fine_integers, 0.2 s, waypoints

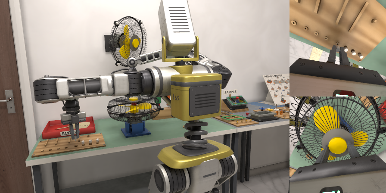R 410 87 213, 1 0 -100, 66 75 0, 54. L 328 436 63, 0 0 -100, 16 -99 0, 12. Base. Camera -711 476 407, 91 -37 -16, -38 -92 -4
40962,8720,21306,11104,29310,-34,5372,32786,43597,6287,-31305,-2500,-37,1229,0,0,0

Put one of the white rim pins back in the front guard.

40883,8689,20008,11093,29343,-165,4392,33932,42509,10583,-31293,-3051,96,3,-1,-1,-1
